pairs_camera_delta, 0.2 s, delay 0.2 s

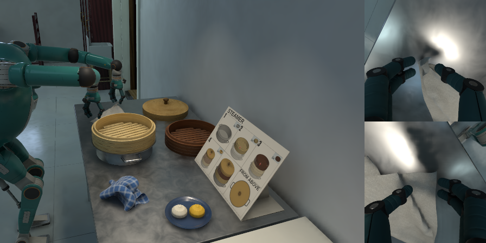R -506 -34 1732, -5 91 42, -95 -18 26, 43, tips 0 -31 145, 12 29 146, -12 29 146. L -423 -135 1963, -6 90 42, 83 28 -48, 33, tips 0 25 145, 12 -25 146, -12 -24 146. Base. Camera 764, 6 -91 -42

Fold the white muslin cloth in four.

R: position x=-4 y=+25 z=+13 rotation rx=-0.2 ry=-0.3 rz=-0.3 thumb thumb_x=+0 thumb_y=+0 thumb_z=+0 index index_x=+0 index_y=+1 index_z=+0 middle middle_x=+0 middle_y=+0 middle_z=+0 | L: position x=-5 y=+24 z=+14 rotation rx=+0.1 ry=-1.5 rz=-0.7 grip=+4 thumb thumb_x=+0 thumb_y=+3 thumb_z=+1 index index_x=+0 index_y=-1 index_z=+1 middle middle_x=+0 middle_y=-2 middle_z=+1 | base forward=+0 left=+0 turn_left=+0.0
